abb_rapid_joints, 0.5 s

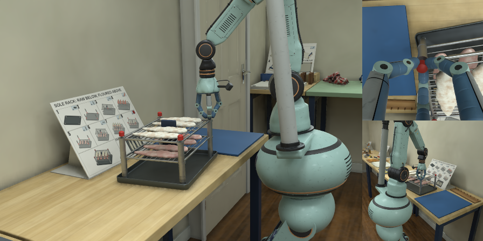R joints -19 -8 140 -5 42 -35, 247 85 171, -2 -2 -100, 54 84 -2, 10, tips 0 -14 145, 11 6 144, -10 8 144. Torso joints 286. Base. Camera -371 1406 495, 48 -85 -23, -88 -48 -4
MoveAbsJ [-19.4,-7.8,139.8,-4.5,42.5,-34.9], vmax, fine, tool0;
g_MoveTo 10.3;
Set_thumb [0.0,-14.0,144.6];
Set_index [10.9,6.4,144.2];
Set_middle [-10.2,7.8,144.0];
Set_torso [286.0];
Set_base [0.0,0.0,0.0];

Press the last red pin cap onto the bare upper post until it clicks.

g_MoveTo 46.7;
Set_thumb [0.0,-33.9,145.6];
Set_index [28.8,17.1,146.1];
Set_middle [-28.1,16.9,146.0];
Set_base [0.0,0.2,0.0];
